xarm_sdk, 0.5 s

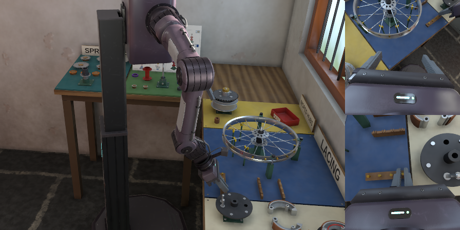R 258 -455 31, 58 -16 -80, -27 -96 0, 7. L 283 -49 176, 34 -56 -76, -86 -52 0, 110. Base. Camera -196 -1453 952, 21 84 -50, 98 -22 4
right.set_servo_cartesian([257.9, -454.5, 31.5, 179.7, -36.8, -15.4])
right.set_gripper_position(58)
left.set_servo_cartesian([283.2, -49.1, 175.9, -179.7, -40.8, -59.1])
left.set_gripper_position(850)
base.move(0.0, 0.0, 0.0)

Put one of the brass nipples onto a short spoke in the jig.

right.set_servo_cartesian([261.7, -448.8, 69.0, 160.3, -34.0, 21.1])
right.set_gripper_position(2)
left.set_servo_cartesian([283.0, -49.0, 175.9, -179.7, -40.8, -59.1])
base.move(0.1, 0.0, 0.0)
